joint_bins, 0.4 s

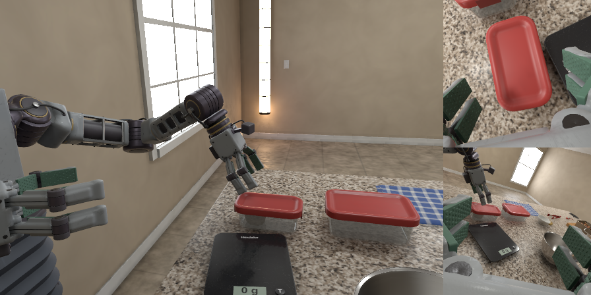R joints 12 22 -7 143 -121 60 -17, 485 -54 272, 59 81 -7, 81 -57 14, 112. L joints 41 62 -27 113 -123 88 35, 619 369 125, 52 2 -86, 3 -100 0, 112. Torso joints 329. Camera 761 -368 440, -28 92 -29, 96 28 -4

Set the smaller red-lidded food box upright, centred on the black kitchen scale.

128 128 128 128 128 128 128 255 126 126 126 124 125 124 126 255 128
